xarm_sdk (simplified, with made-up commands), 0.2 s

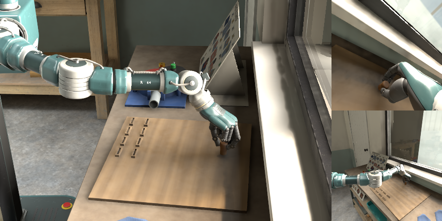R 755 -367 50, 0 0 -100, 94 -34 0, 17, tips 15 30 124, 24 61 126, 6 63 125, -10 40 58, -21 41 53. Base. Camera 620 -1741 906, -2 88 -47, 100 1 -3
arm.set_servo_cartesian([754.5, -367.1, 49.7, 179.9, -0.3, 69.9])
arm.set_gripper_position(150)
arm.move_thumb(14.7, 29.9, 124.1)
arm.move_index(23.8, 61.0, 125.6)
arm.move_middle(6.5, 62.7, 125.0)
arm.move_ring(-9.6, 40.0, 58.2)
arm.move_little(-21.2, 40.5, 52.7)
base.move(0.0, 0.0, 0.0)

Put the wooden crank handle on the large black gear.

arm.set_servo_cartesian([749.3, -349.8, 62.6, 179.8, -0.3, 69.9])
arm.set_gripper_position(20)
arm.move_thumb(15.8, 41.9, 121.1)
arm.move_index(22.6, 54.6, 123.7)
arm.move_middle(6.3, 58.1, 123.4)
arm.move_ring(-10.4, 40.8, 57.4)
arm.move_little(-21.1, 41.2, 52.0)
base.move(0.1, 0.1, 0.0)
